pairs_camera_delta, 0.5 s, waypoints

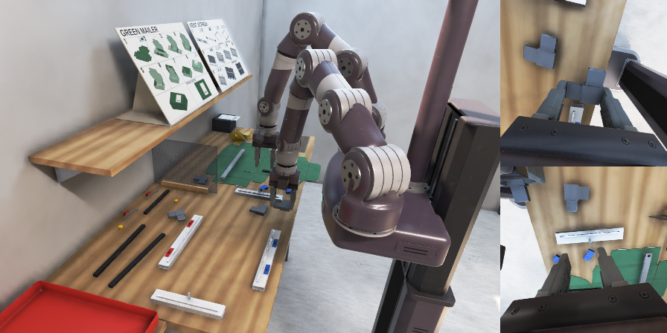R 54 -11 1240, -5 90 44, -99 -11 12, 45. L 110 126 1138, -4 90 43, 97 15 -22, 56. Base. Camera 681, 4 -90 -44

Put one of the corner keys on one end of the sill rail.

R: position x=-1 y=+0 z=+4 rotation rx=-0.2 ry=+0.0 rz=-0.1 | L: position x=-1 y=-1 z=+4 rotation rx=-0.2 ry=+0.0 rz=-0.1 grip=-10 | base forward=+43 left=-71 turn_left=+0.2
